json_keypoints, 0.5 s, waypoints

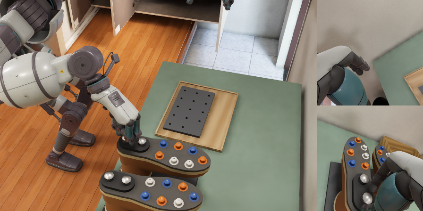R 625 -616 201, 0 -1 -100, 87 -48 0, 18, tips 21 31 153, 23 85 155, 9 54 86. L 760 -24 346, 0 0 -100, -100 0 0, 119, tips 22 14 152, 30 -130 154, 6 -130 154. Base. Camera 921 -1332 1052, -19 70 -69, 97 26 0
{"right": {"points": [625.1, -614.4, 320.8, 608.0, -606.8, 200.7, 641.2, -625.2, 200.8], "thumb": [21.0, 31.2, 153.1], "index": [22.5, 85.1, 154.8], "middle": [8.9, 54.2, 86.1]}, "left": {"points": [760.1, -24.3, 466.3, 690.5, -24.4, 346.3, 829.5, -24.3, 346.2], "thumb": [21.5, 13.6, 151.9], "index": [29.9, -129.6, 153.6], "middle": [5.8, -130.2, 154.5]}, "base": [0.0, 0.0, 0.000]}

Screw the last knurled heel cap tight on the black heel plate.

{"right": {"points": [625.4, -613.6, 321.8, 609.5, -620.4, 201.7, 644.1, -607.3, 202.0], "thumb": [21.4, 32.1, 152.9], "index": [22.5, 84.3, 154.8], "middle": [8.9, 54.1, 91.9]}, "left": {"points": [760.3, -24.3, 466.0, 690.6, -24.2, 346.1, 829.6, -24.2, 345.8]}, "base": [0.0, 0.1, 0.000]}
